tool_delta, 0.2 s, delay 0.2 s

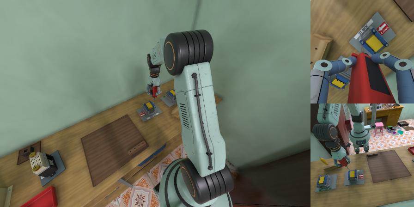R -6 518 587, 0 100 0, -72 0 70, 36, tips 0 -20 144, 25 14 145, -26 14 146. Base. Camera 768, 0 73 68, 100 0 0

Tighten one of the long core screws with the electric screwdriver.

R500494526492499500485t500517492i464486479m537486479
